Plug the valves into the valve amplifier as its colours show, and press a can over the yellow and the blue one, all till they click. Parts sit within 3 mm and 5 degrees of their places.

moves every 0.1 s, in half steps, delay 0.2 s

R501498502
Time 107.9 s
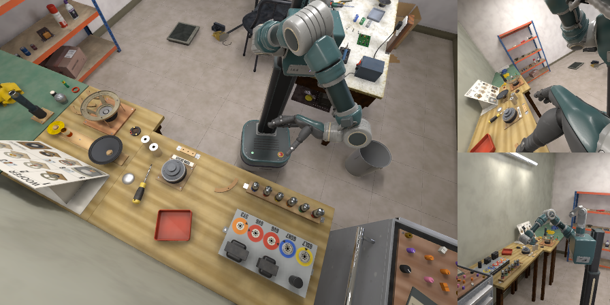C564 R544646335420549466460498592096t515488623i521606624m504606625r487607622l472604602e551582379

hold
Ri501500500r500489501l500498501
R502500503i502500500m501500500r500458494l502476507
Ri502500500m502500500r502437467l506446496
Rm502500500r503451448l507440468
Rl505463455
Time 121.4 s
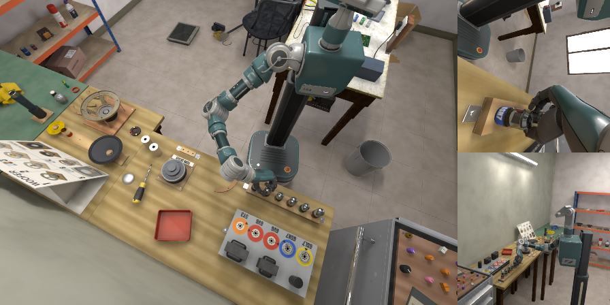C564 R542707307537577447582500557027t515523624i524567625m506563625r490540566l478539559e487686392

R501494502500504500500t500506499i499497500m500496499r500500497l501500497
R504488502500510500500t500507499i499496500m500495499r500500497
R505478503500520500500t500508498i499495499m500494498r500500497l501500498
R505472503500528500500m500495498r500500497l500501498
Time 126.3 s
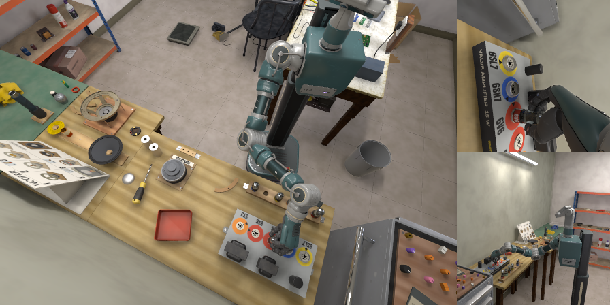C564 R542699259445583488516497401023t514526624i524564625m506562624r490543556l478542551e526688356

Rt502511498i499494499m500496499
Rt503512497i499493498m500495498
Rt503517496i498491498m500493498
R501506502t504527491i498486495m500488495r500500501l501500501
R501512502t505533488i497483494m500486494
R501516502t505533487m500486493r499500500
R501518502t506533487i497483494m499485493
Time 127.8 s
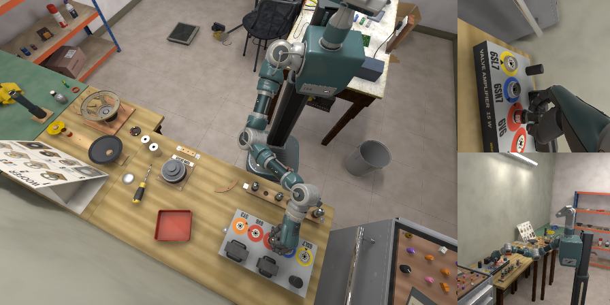C564 R542702259445582487516495401018t509528623i522564625m505560624r490543556l478542551e526689357

R507510505t510528490i499486496m500491496
R507502505t509524492i500488496m500493497
R507496505t509520494i500490497m500494498
R507492505t508518495i499491497m500495498
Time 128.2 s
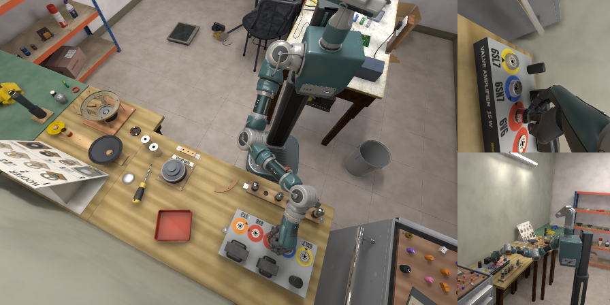C564 R541702259445583488516496401016t509529623i523563625m506558624r490543556l478542551e526689357

R507492505t507516496m500496498
R508492504t506514496
Rt506513496m500497498
Rt506513497i499491498
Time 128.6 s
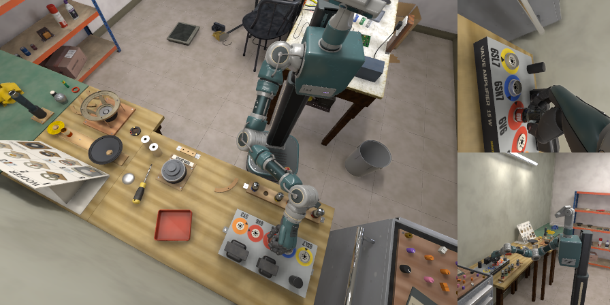C564 R541702259445583489516497401017t511529623i524565625m506559624r490543556l478542551e526688357

R510494503t504509498i499493498m500498499
R510496503t501503500i500497500m500499500
R510500503t500499500i499500500m500501500
R507498502i500501500
R507494502t501499499i500502499m500501499
R506484501t501498500i500502500m500502500
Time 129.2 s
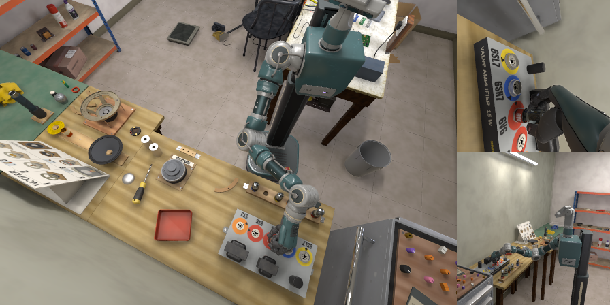C564 R541702259445583488516497401021t510527624i524566626m506561625r490543556l478542551e526688357

R506472501t501495500i500505500m500507500r500499501l500499501
R504452502500502503500t503495500i500504500m500509500r500499502
R501436507501504504500t504498500i500501500m500506500r500498506l501498505
R498436520501504504500t503497501i500503500m500505501r500500505l501499503
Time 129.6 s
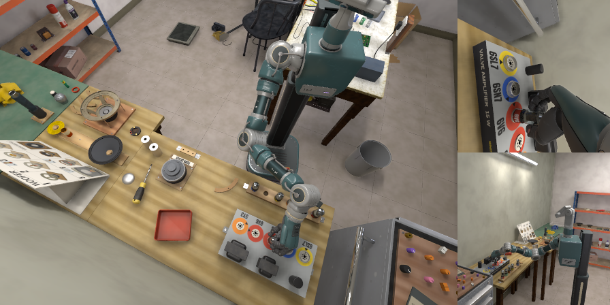C564 R542698259445583488516497401030t511523624i524570626m506566625r490542556l478541551e526686355

R494448541501502504500t501499501r500499503l500500504
R488474568501502504500t501499500i500502500m501502500r500500502l500499504
R482494590501504504500r500500502l500499504
R479510606501504504500r500500502e452536553
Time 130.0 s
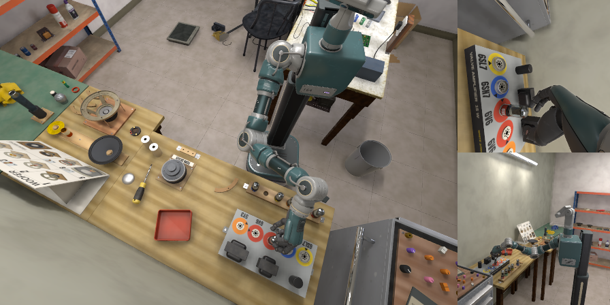C564 R541686265442581490514498401038t514520625i524573626m506573626r490541562l478540556e524685355

R478516611502504506500r500500502e450534560
R479520613502504506500r500500502l501500501
R479520613501504504500
R480522607501504504500r500499501
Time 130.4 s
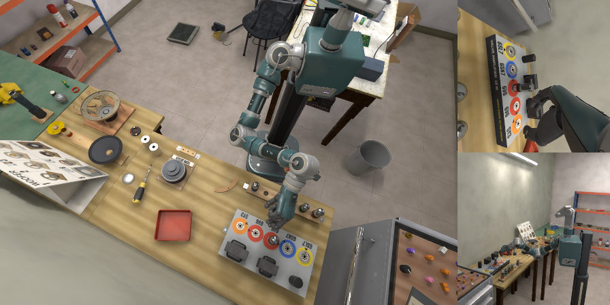C564 R536688287439579491512498401038t515520624i524573626m507573625r490541564l478539559e514693368

R481524596504504505500
R487528574
R493528549502502503500
R497524525
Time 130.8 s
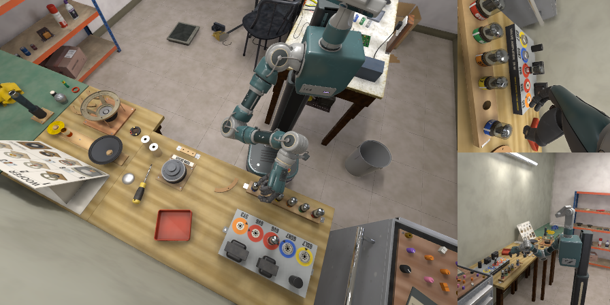C564 R532692308437577493510499401038t515520624i524573626m507573625r490540566l479539560e506698381

R500518510
R502510503
hold
hold
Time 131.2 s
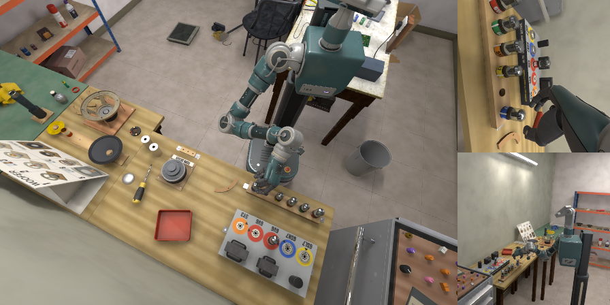C564 R531697312436577494509500400038t515520624i524573626m507573625r490540566l479539560e505700386

R503506500498502501500
R503514500
R503528500501502502500
R503538500
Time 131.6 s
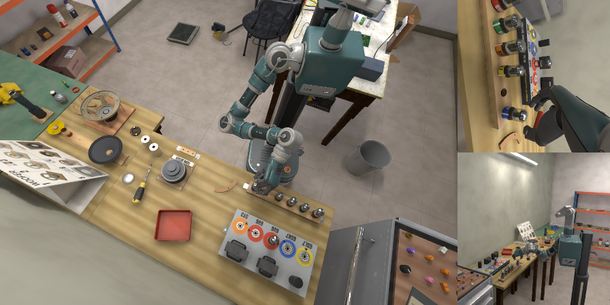C564 R531699312436576494508499400038t515520624i524573626m507573625r490540566l479539560e505700386

R503536500
R501524502t500502500i500496500m500497500
R501516502t500504500i500494500m500495500
R503512500i500494500m500495500
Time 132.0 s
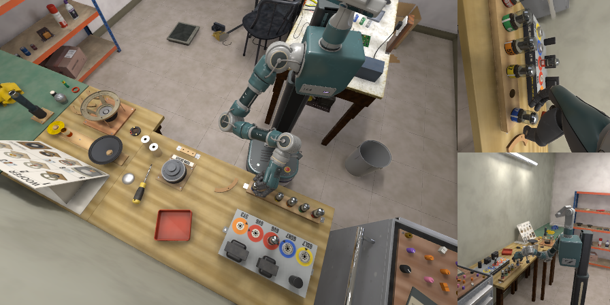C564 R531705312435576495508500400037t515520624i524572626m507572625r490540566l479539560e506702390

Rt500504500i500494500m500495500
Rt500503500i500494500m500495500
Rt500503500i500494500m500495500
Rt500499500i500498499m500495500
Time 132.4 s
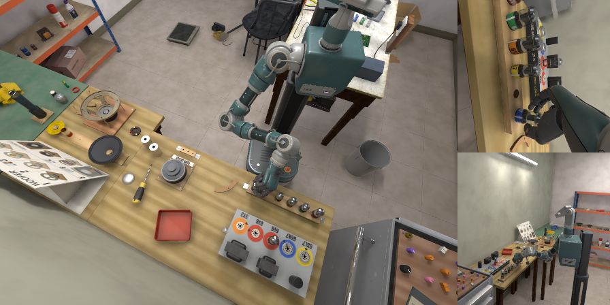C564 R531707312435576495508500400025t515525624i524565626m507565625r490540566l479539560e506702390

Rm500495500
Rt500501500i500498500m499500500
Rt500508499i499496500m500499499l500500499
Rt501513498i499494499m500497498r500500497l500500498
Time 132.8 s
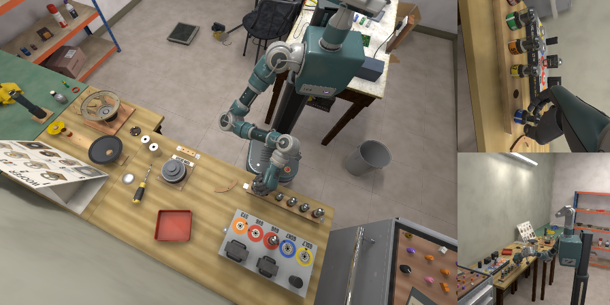C564 R531707312435576495508500400024t515523624i524562625m506562626r490540566l479539560e506702390

Rt501515497i499493498m500494498l501500497
Rt501513497r500500497
R502498503t501514496i499491497m499493497r500500497l501500497
R502490503500496500500r500500497
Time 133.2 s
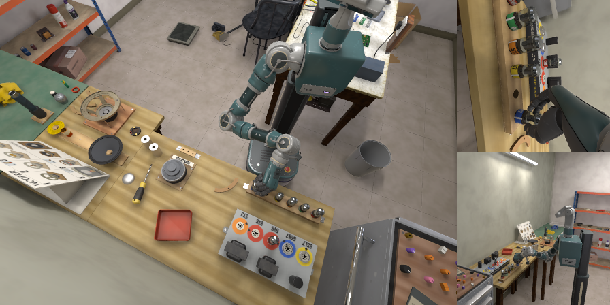C564 R531707312435576495508500400021t515526624i524562626m507562625r490540563l479539557e506702390

R502476503500490500500r500500497l500500498
R503458500500480500500m500494498r500500497l500500498
R503444495500472500500e469472489
R513444477500466500500t502514497r500501498l500501498
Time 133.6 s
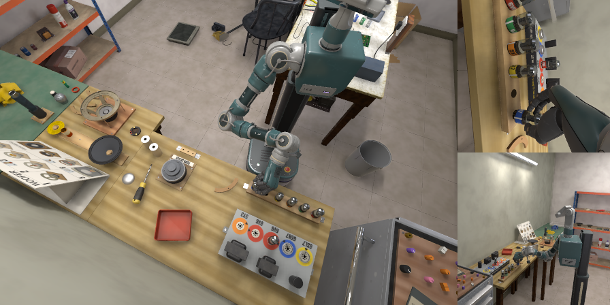C564 R531703312436576490515500401021t514526624i524561626m506561625r491540559l479539554e504701390

R522454457500462500500
R535470432500460500500
R542484414499460498500r499501499l500501499
R545492406499460498500
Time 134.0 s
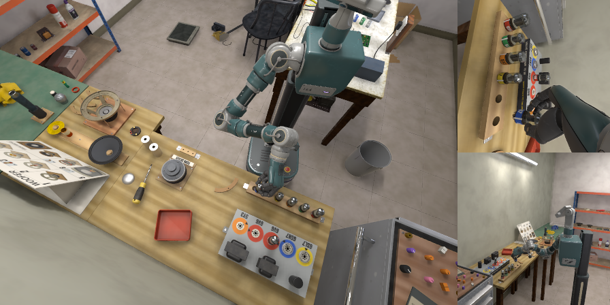C564 R535693302441576474541501409021t515525624i524561626m506561625r491540557l479540552e500695384

R547494404497460500500
R547494402497460500500r500502499l500501499
R546496403499460498500
R546496403499460498500
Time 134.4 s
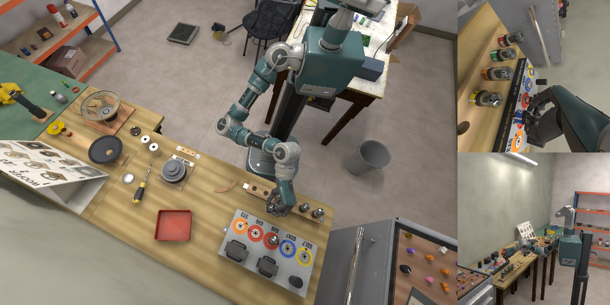C564 R545692281451576458565500424021t515525624i524561626m506561625r490542556l478541551e504691373

R544496404497460500500
R539498413497460500500
R533504428500462500500
R523512451500468500500
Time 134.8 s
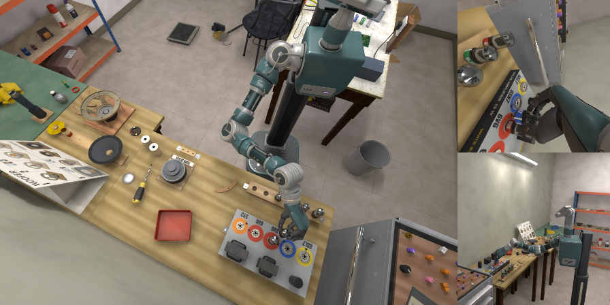C564 R554691261465576446584500446021t515525624i524561626m506561625r490543556l478542551e509684362

R513518472497474500500
R507518489499480498500
R502512499500488500500
hold
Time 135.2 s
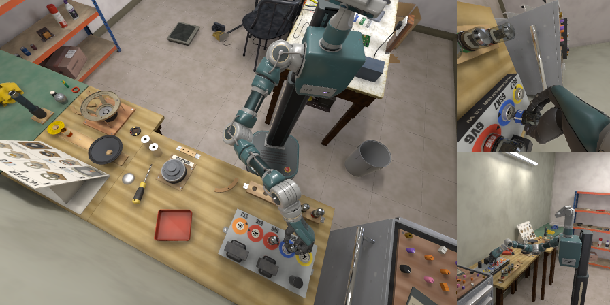C564 R557694253476576440593500463021t515525624i524561626m506561625r490543556l478542551e511681358

R502502503500498500500
hold
hold
hold
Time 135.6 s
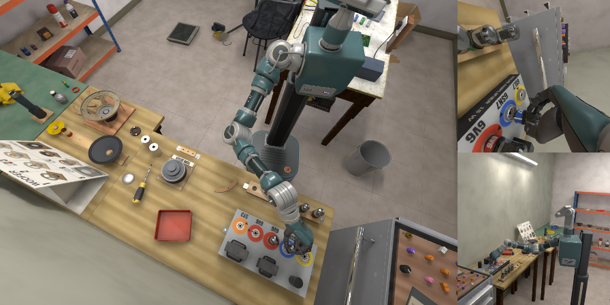C564 R557695253478576439594500466021t515525624i524561626m506561625r490543556l478542551e511681359

R504502502500504500500
R507506502500506497500
R508508504500508497500
R505506503500508497500
R504508502
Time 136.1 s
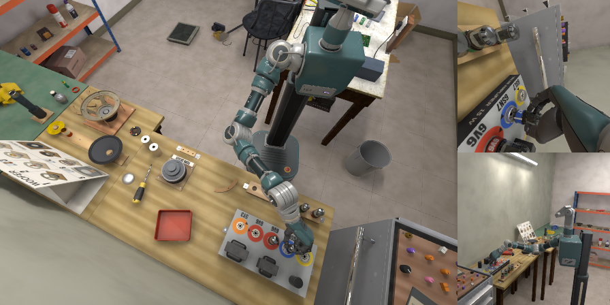C564 R558696253477577440593499462021t515525624i524561626m506561625r490543556l478542551e511682359

R503508500
R501510502
R501510502
R501510502
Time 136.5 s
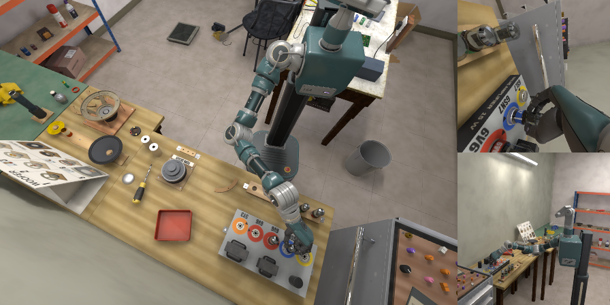C564 R558698253476577441592498460021t515525624i524561625m506561625r490543556l478542551e512683359

R504508502
R504508502t503514497i498491497
R501508502
hold
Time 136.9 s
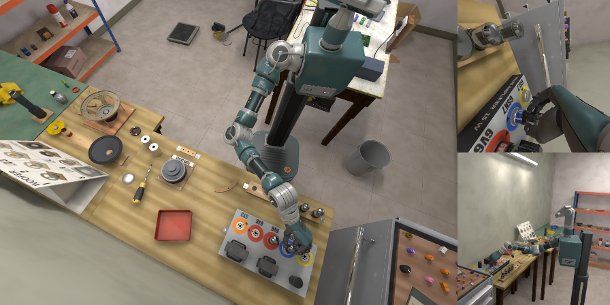C564 R558701253476577441592498460021t514525624i524561625m506561625r490543556l478542551e512684360

R501504502
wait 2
R501506502t505523493i497487496m500491496r500500501l500500501
R501510502t506534487i497482493m499485493
R501514502t506535487
R501518502i497482492r500500499
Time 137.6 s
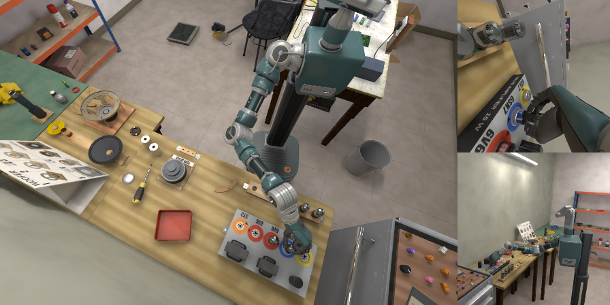C564 R558701253476577441592498460020t514526624i523560625m507561625r490543556l478542551e512684360

R501522502l501500499
R501526502
R501530502
R500532500
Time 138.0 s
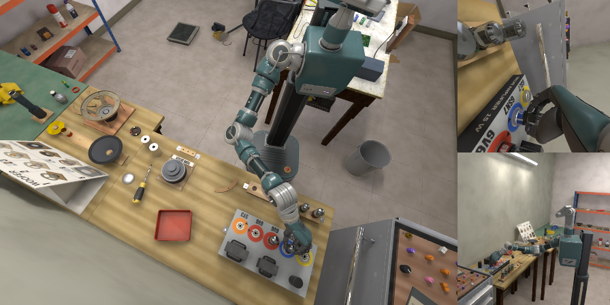C564 R558701253476576440592497460019t513526624i524559625m506560625r490543556l478542551e512684360

R500532500t506535487i497484494m500485493
R500532500
hold
hold
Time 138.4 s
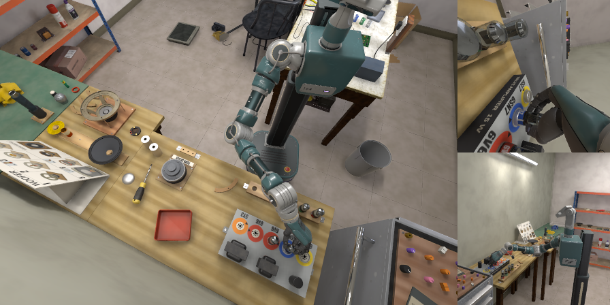C564 R558702253476576439592497460019t511526624i524559625m507560625r490543556l479542551e513685361

R500520500t507529490i497487495m498487494r499501500
R500510500t506525492i498489496m499489495
R499500498t506522494i498491497m499490496
R500490500t505520495i498492498m500492497
R500490500t504519496
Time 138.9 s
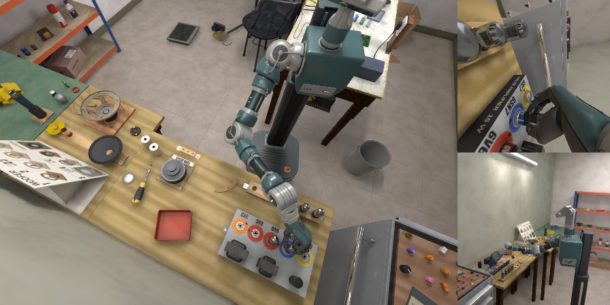C564 R558702253476577441592498460019t511525624i524559625m506561625r490543556l478542551e513684360

Rt503518496m500493497
Rt502517496i499492497
Rt502516496
Rt501512497i499494498m499495498
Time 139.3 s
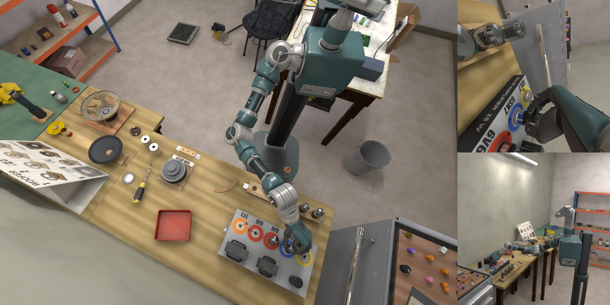C564 R558701253476577441592498460020t513525625i524560626m507561626r490543556l478542551e512684360

R503496500t500504499i499498499m500498499
R502500499t500499500i499501500m500501500
R500498500t500499500i499501500m500501500
R501494502t500499500i500502500m500502500
R501488502500502500500t500498500i500502500m500503500
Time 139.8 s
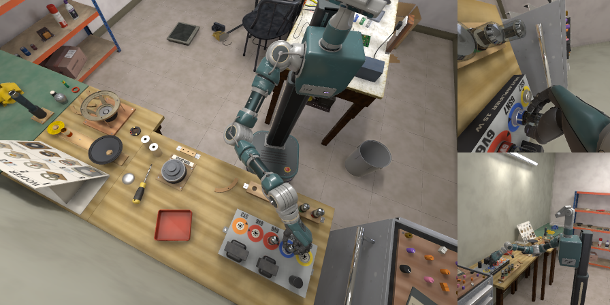C564 R558701253476577441592498460024t513523625i524562626m507562626r490543556l478542551e512684360

R504480502500506500500t500495500i500507500m500507500r500499501l500499501
R511470507501512502500t501498500i500507500r500500503
R520464515500518503500t502502500i500504500m500503500r500499504l500499504
R536464530500524503500t502498500i500507500m500506500r501497505l500499503
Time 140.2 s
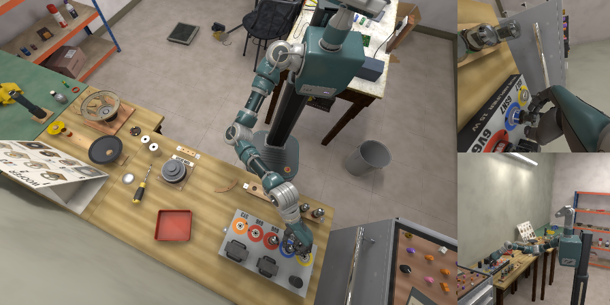C564 R558697254473577442590498456034t513520625i524568626m507569626r490543557l478541551e513683359

R553468545501530502500t501498500r500498506l501499506
R570476560501532502500
R581486571498534501500r500501503l501499504
R588496576500534503500r500500502l500500502
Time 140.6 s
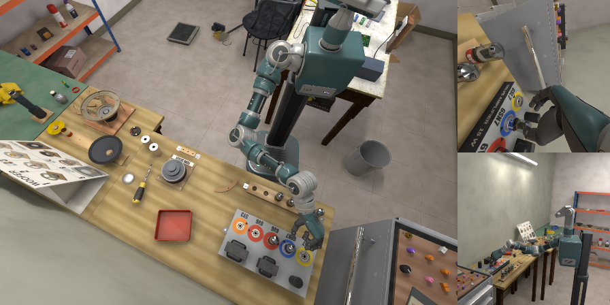C564 R568691262462577449579499439040t515519625i524574626m507574626r490540564l479539557e519685358

R588498576500534503500l500500501
R579504568500532503500
R566510558500530503500
R548516541501524502500
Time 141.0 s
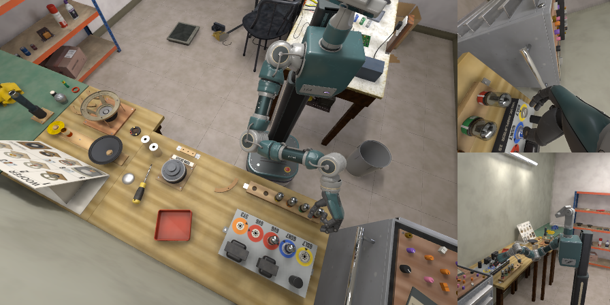C564 R585690278450576459563499422041t515518625i524575626m507574626r490540566l479539559e533690356

R533516525501518502500
R516518513501512502500
R507514505500508500500
hold
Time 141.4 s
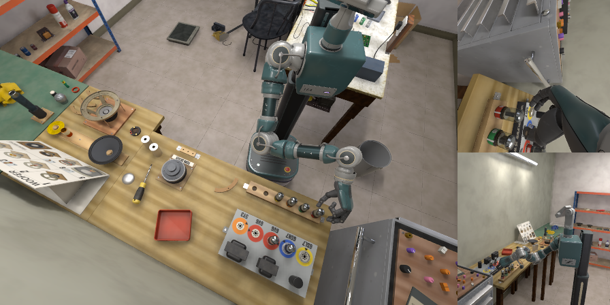C564 R592694284444576467551500414041t515518625i524575626m507574626r490540566l479539559e542692356

hold
hold
R500508503
R498520504500498503500
R498536504
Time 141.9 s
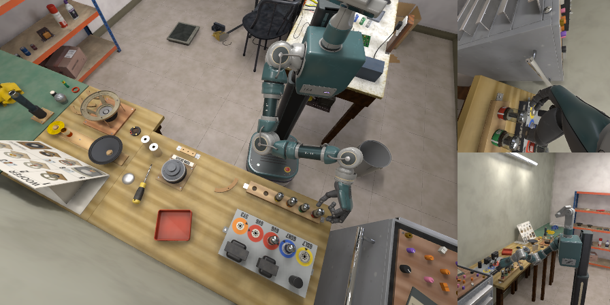C564 R592695284444576468549500413041t515518625i524575626m507574626r490540566l479539559e542693357

R500544503500498500500
R501544502
R501534502t500504500i500496500m500496500
R501522502t500506500i500494500m500494500
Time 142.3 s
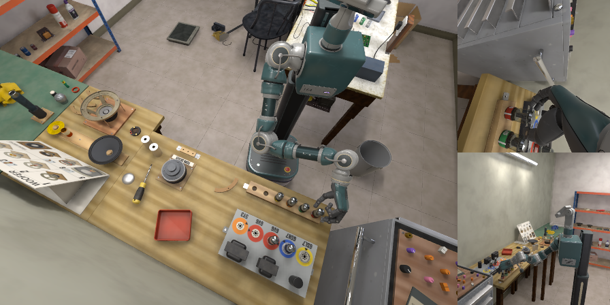C564 R591702285443576467550500414041t515518625i524575626m507574626r490540566l479539559e540696360

R501510502t500506500i500494500m500494500
R501504502t500505500i500494500m500494500
Rt500505500i500494500m500494500
Rt500505500i500494500m500494500
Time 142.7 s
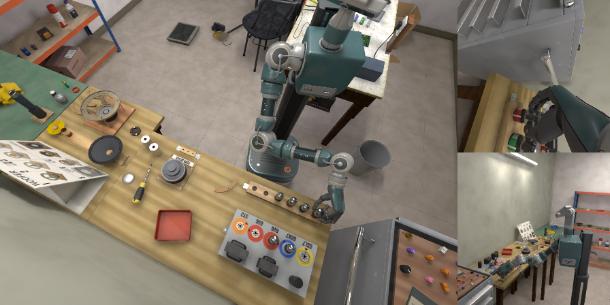C564 R591706284444576467551500414029t515524625i524569626m507568626r490540566l479539559e540698362

Rt500502499i500498499m500498499
Rt501507498i499497499m499497498r500500499
Rt502513497i499495499m499496498r500500497l500500498
Rt502515496i499493498m499494497l501500497
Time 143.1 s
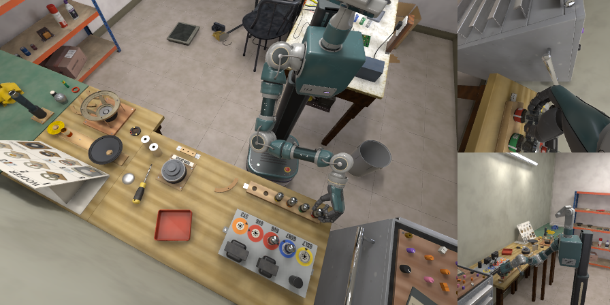C564 R591707284444576467551500414025t514525625i524565626m507564626r490540566l479539559e540698362

Rr500500497
Ri499492498m500493498r500500497l501501497
Rt501514497
Rr500500497l500500498
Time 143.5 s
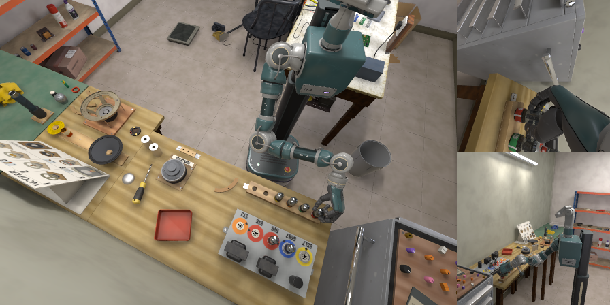C564 R591707284444576467551500414023t515527624i524565626m506564625r490540562l479539556e540698362

Rl500500498
R501500502r500501497l500500498
R500500503
Rr500501498l500501498
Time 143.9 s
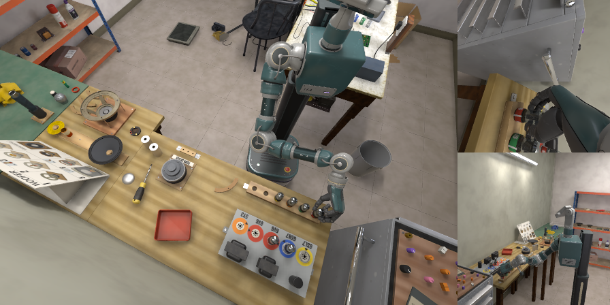C564 R591707284444576467551500414023t515527624i524565626m506564626r490540559l479540553e540698362

hold
hold
R501494502500496500500r500501499l500501499
R502486503500492500500
R501470504500484500500
